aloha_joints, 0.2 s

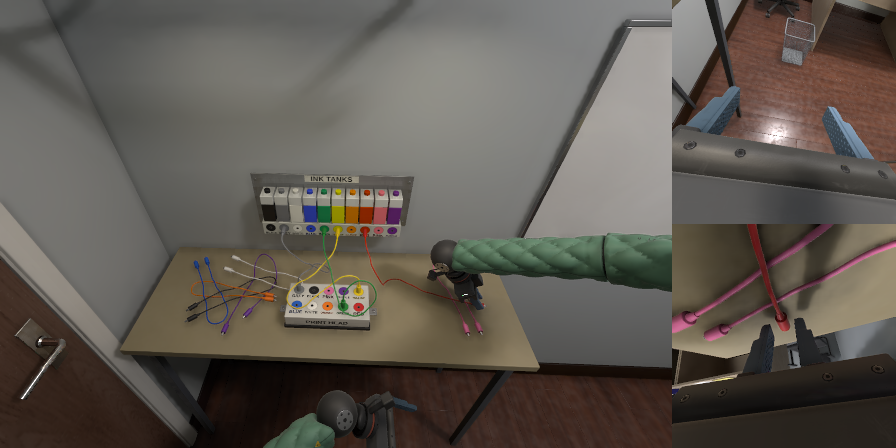R joints 74 42 -112 88 61 -91 -22, 741 -397 875, -11 -59 -80, 98 -18 0, 26. L joints -3 18 -47 109 -123 51 -58, 404 -169 812, 0 -87 -50, -100 0 0, 99. Torso joints 905. Base. Camera 147 0 1673, 76 4 -65, 4 -100 0
[-0.059, 0.321, -0.816, 1.896, -2.151, 0.884, -1.007, 0.90, 1.288, 0.734, -1.954, 1.541, 1.057, -1.593, -0.393, 0.24, 0.905, 0.000, 0.000, 0.000]

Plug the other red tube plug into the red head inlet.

[-0.059, 0.321, -0.816, 1.896, -2.151, 0.884, -1.006, 0.90, 1.281, 0.733, -1.955, 1.535, 1.051, -1.586, -0.393, 0.24, 0.905, 0.000, 0.000, 0.000]
